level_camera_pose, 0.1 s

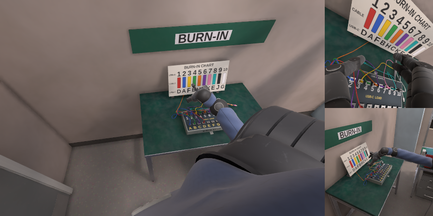R 238 739 738, 7 68 73, 85 -42 31, 75, tips 0 -49 177, 15 48 178, -15 48 178. Base. Head -35 50. Camera 953, 0 77 64, 100 0 0
R559685435507568573585458531075t500500500i500500500m500500500 B500500500 E500500

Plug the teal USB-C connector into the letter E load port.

R558689438515576563584456533075m500499500 E501500
